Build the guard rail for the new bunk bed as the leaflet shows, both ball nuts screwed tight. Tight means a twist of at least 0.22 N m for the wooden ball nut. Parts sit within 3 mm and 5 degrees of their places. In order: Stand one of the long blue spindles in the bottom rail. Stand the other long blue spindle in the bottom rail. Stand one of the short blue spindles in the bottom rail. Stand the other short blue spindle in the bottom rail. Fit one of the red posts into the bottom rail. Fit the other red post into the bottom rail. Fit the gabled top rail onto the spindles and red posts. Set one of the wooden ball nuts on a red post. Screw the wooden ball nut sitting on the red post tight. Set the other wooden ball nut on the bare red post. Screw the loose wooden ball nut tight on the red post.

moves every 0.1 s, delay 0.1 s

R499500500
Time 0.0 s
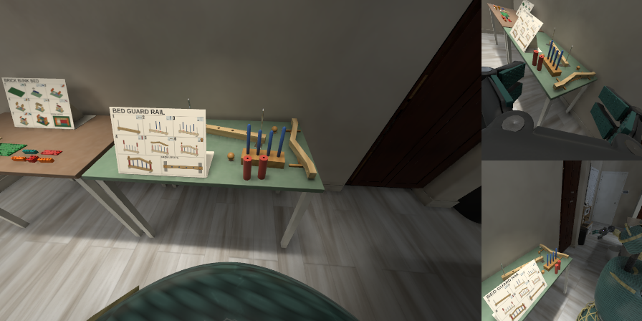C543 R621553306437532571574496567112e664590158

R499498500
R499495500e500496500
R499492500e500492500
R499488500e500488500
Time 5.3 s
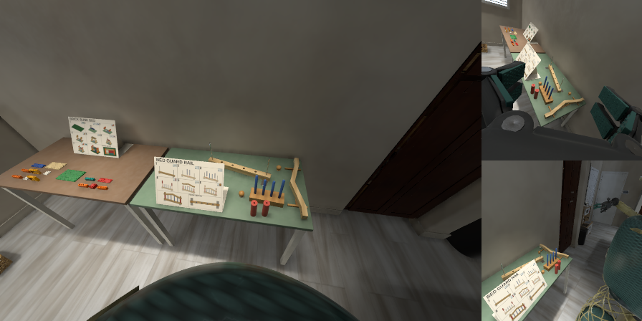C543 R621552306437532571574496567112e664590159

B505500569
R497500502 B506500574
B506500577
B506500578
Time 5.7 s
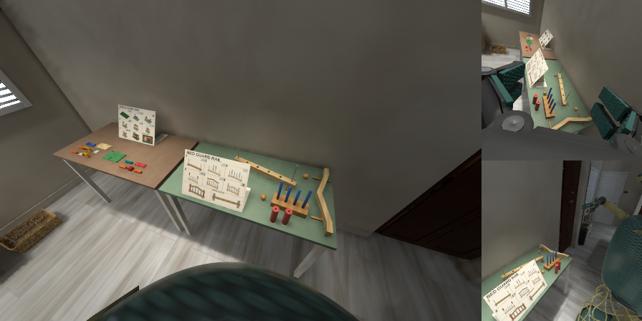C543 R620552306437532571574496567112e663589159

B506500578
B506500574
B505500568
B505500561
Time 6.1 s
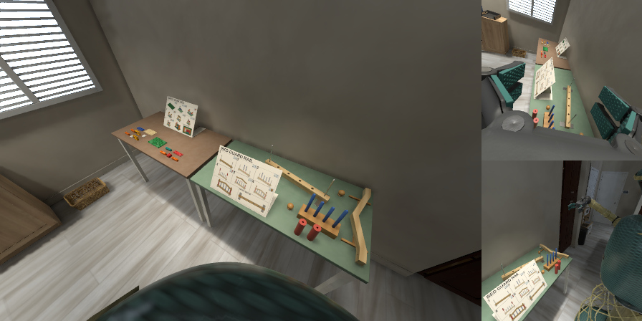C543 R620553306437532571574496567112e663589159

B504500553
R500499499 B503500543
B503500532
R502500497 B502500520
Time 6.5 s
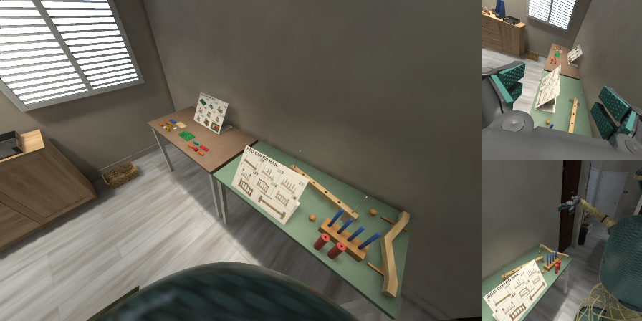C543 R620552306437532571574496567112e664589158

R501500498 B501500509
R499499498
hold
hold
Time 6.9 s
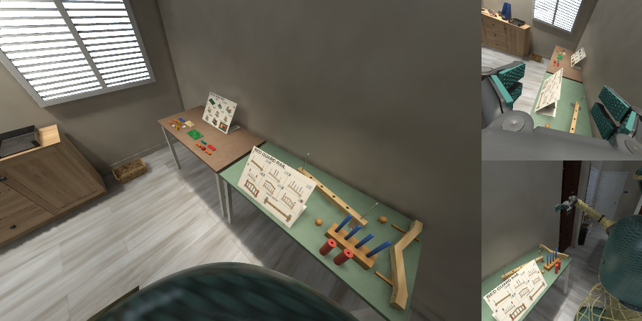C543 R621552306437532571574496567112e664590158

hold
hold
R500503500502498496460
R499506500504495492460
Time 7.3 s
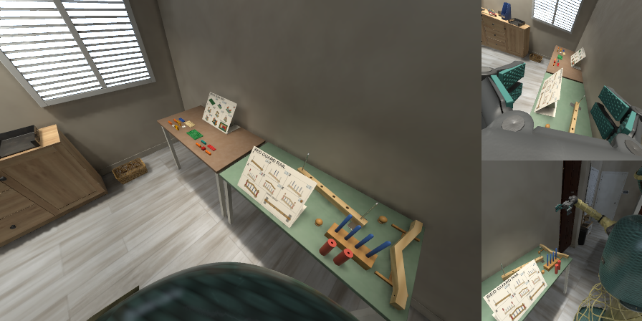C543 R621552306437532571574496567112e664590158

R500511500507492486460
R501516499510489480460
R502520499512486475463
R502521499513485473500
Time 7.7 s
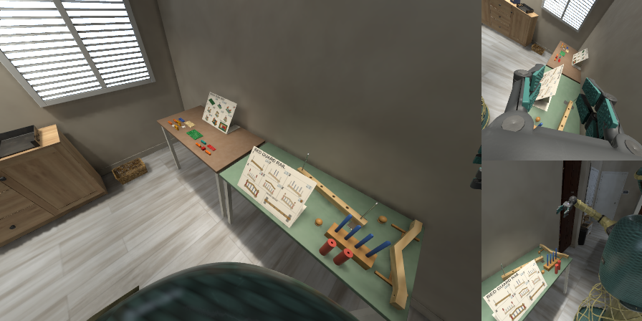C543 R622557305436538567563475574057e664589159

R502521500513485473500
R502522499513484473500
R502522499513484472500
R502522499513485472500
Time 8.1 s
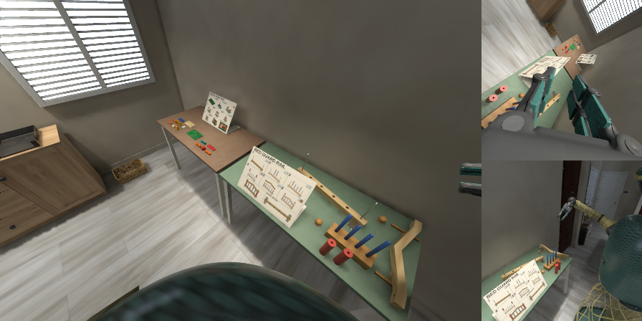C543 R623567305439550561527441576032e665588160

R502522499513485473500
R502522499513485472500
R503521499513485472500
R503521499513484472500
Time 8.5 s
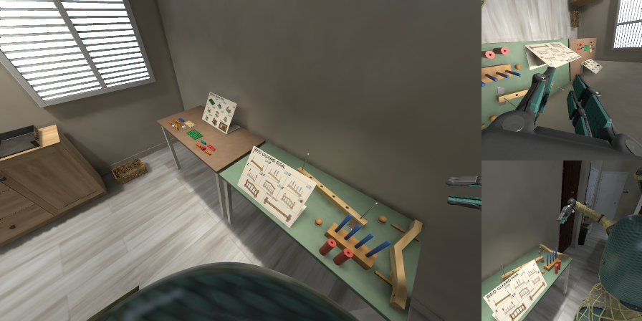C543 R624577304449562560482424563032e665589160

R503521499513485473500
R503522499513485473500
R502522499513485473500
R502521499514485472500
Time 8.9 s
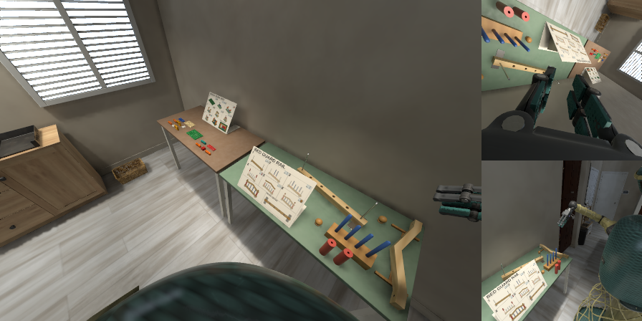C543 R626586304462568562439431539032e663592158

R503521499514485472500
R503521499513484473500
R503521499513484473500
R503521499513485473500e487521487
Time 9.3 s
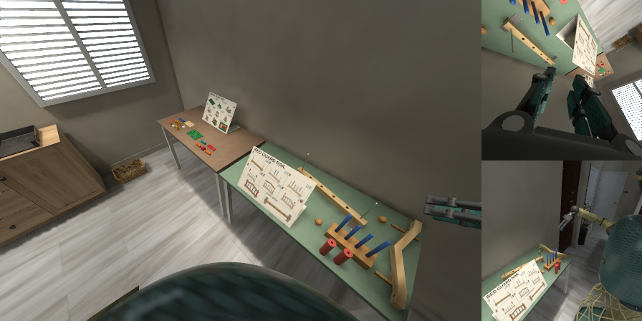C543 R627596304475568569410458509032e660599153

R502522499510483473500e490516490
R502521499505480474500e495508495
R502522499500478475500e501496500
R503522499497477476500e505489504
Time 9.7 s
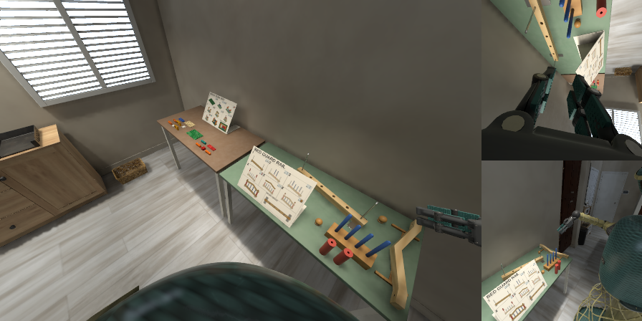C543 R629605303483566573402497479032e656606149

R502522499496477476500
R502521498496477475500
R503521498496477475500
R503521499496477476500
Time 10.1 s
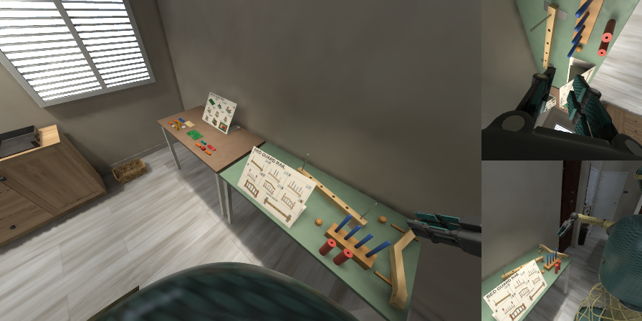C543 R630615302485576563420529447032e658601151

R503522499495477475500
R503522499495477475500
R502521499496477475500
R502521498496476475500
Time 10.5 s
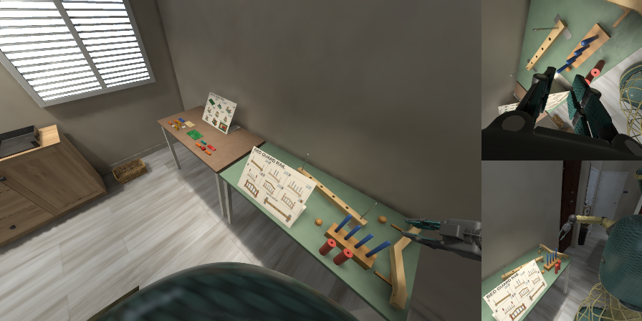C543 R632625302494584554459547422032e661594155

R502521498496477476500
R503521499496477476500
R503521499496477475500
R503520499496477475500
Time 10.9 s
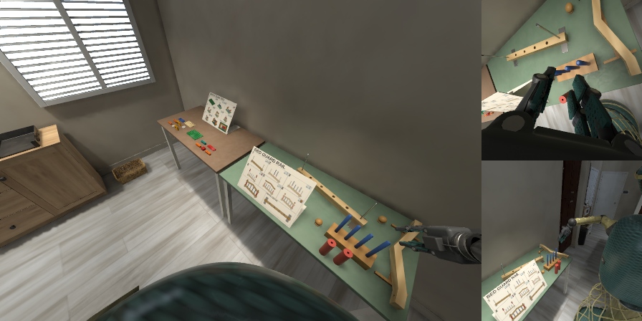C543 R633635301508587549507549413032e664589158

R503521499496477475500
R503521499496477476500
R503521499496477476500
R503520499496477476500
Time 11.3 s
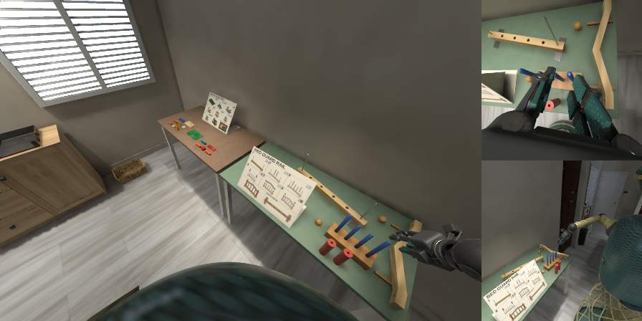C543 R635644301522584549553532421032e666585161

R502518499496479478500
R502515500497483481500
R502511501498488487500
R502509502499493493500
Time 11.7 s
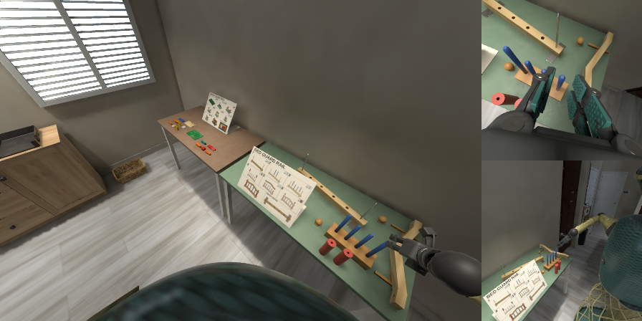C543 R636652301533578553581506441032e667583163

R503510504500497497500
R503511506
R502508505
hold
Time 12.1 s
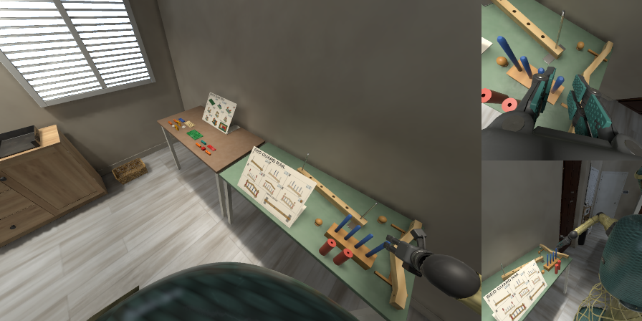C543 R638656302535576555585500447032e668582166

hold
hold
hold
hold
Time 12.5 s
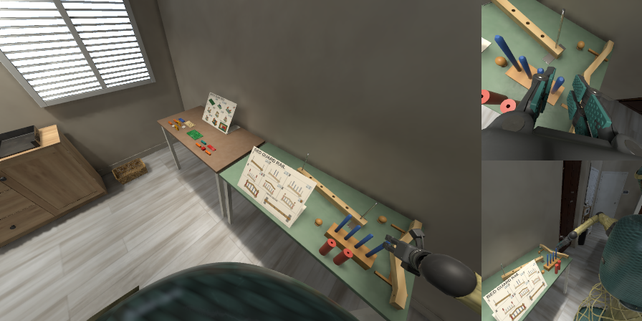C543 R638657303535576555585500447032e668581167

R499499501
hold
hold
hold
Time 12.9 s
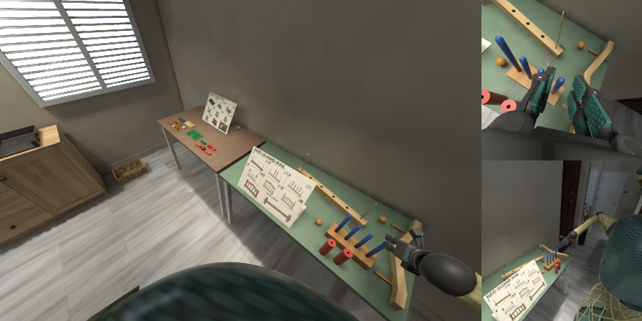C543 R638657303535576555585500447032e668581167

R501505502
R502511504
R504519507499500500500
R506525509
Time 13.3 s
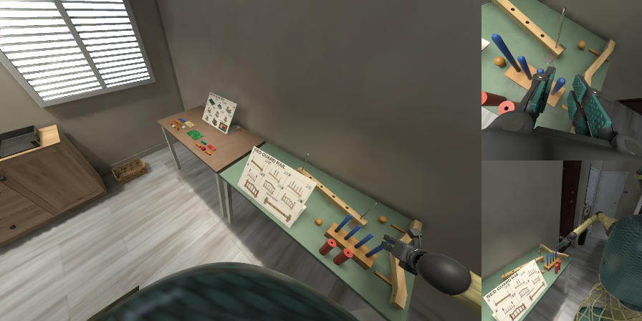C543 R639660304535576555585500447032e669580169

R507526511
R506522511
R505516509
R504510507
